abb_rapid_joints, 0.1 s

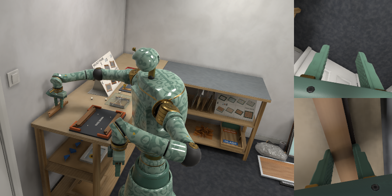R joints 82 51 -77 53 -129 100 -84, 570 -494 40, 0 0 -100, 81 -59 0, 32. L joints 111 86 -88 121 143 -126 66, 371 410 208, 1 0 -100, 25 97 0, 46. Torso joints 303. Base. Camera 602 1181 978, -35 -82 -46, -93 35 9
T_ROB_R: MoveAbsJ [81.8,51.3,-77.1,52.6,-129.1,100.4,-84.1], vmax, fine, tool0;
T_ROB_R: g_MoveTo 32.3;
T_ROB_L: MoveAbsJ [111.2,85.8,-88.4,120.9,142.5,-126.5,66.4], vmax, fine, tool0;
T_ROB_L: g_MoveTo 45.9;
Set_torso [303.2];
Set_base [0.0,0.0,0.0];

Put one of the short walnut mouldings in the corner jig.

T_ROB_R: MoveAbsJ [84.5,54.8,-77.6,61.6,-130.7,105.2,-77.0], vmax, fine, tool0;
T_ROB_R: g_MoveTo 0.0;
Set_base [0.0,0.1,0.0];
